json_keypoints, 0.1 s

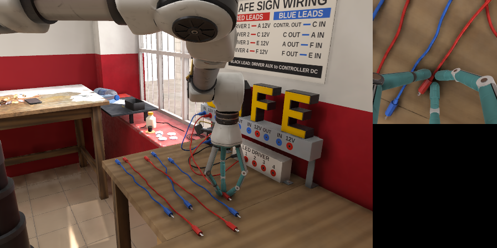R 544 -285 12, 1 0 -100, 100 -7 1, 10, tips 0 -14 199, 6 4 200, -12 6 200. Base. Camera 54 -809 433, 54 78 -30, 82 -57 0
{"arm": {"points": [543.2, -284.5, 132.2, 529.5, -283.7, 12.0, 559.0, -285.7, 12.3], "thumb": [0.0, -13.5, 199.4], "index": [5.9, 3.6, 199.9], "middle": [-11.6, 6.4, 199.9]}, "base": [0.0, 0.0, 0.000]}

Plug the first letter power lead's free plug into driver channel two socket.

{"arm": {"points": [542.7, -284.5, 130.6, 531.1, -283.7, 10.5, 555.8, -285.4, 10.6], "thumb": [0.0, -12.7, 199.0], "index": [1.6, 0.9, 199.8], "middle": [-10.7, 6.0, 199.9]}}
